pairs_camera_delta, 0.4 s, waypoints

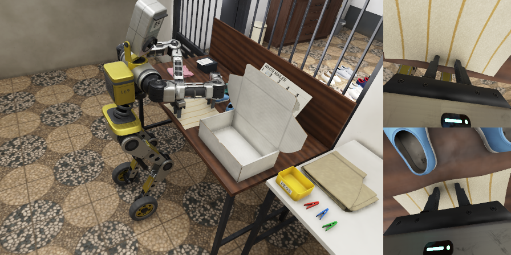R 125 -151 1792, -8 76 64, 49 59 -64, 37. L -89 -83 1686, -8 76 64, 49 59 -64, 37. Base. Camera 1824, 8 -76 -64

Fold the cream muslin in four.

R: position x=+0 y=+2 z=+1 rotation rx=+0.0 ry=-0.1 rz=+0.1 | L: position x=+0 y=+1 z=+1 rotation rx=+0.1 ry=-0.5 rz=-0.3 grip=-2 | base forward=+0 left=+0 turn_left=+0.0
